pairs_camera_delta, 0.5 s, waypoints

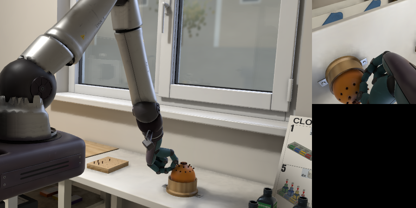R 57 209 1089, 77 55 33, -64 62 45, 0, tips 18 37 106, 19 52 108, 7 44 65, -10 42 58, -22 41 52. Base. Camera 410, 5 -99 -12

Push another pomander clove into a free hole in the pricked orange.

position x=-10 y=-8 z=-2 rotation rx=+0.6 ry=+1.4 rz=+1.1 grip=+4 thumb thumb_x=+0 thumb_y=-5 thumb_z=+0 index index_x=+0 index_y=+8 index_z=+0 middle middle_x=+0 middle_y=+0 middle_z=+2 ring ring_x=+1 ring_y=-1 ring_z=+1 little little_x=+0 little_y=-1 little_z=+1 | base forward=+0 left=+0 turn_left=+0.0
